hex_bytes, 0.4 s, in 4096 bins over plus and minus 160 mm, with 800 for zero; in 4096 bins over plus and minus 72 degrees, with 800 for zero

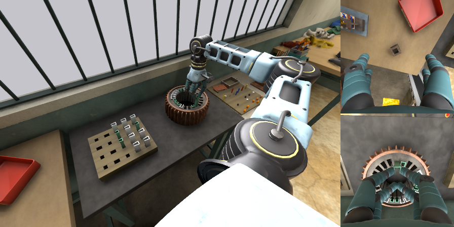R 118 428 538, 0 100 -7, -83 -4 -55, 8, tips 19 -11 131, 19 12 131, -19 5 130, -19 -6 130. L -539 302 -1, 0 100 0, 66 0 75, 112, tips 19 66 131, 19 -66 131, -19 -66 131, -19 66 131. Base. Head -49 46. Camera 589, 0 72 69, 100 0 0

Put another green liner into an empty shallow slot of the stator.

7F07ED945800800800FFF800800800800800800800800800800800800800800800800800800000800800800800800800800800800800800800800800800800800
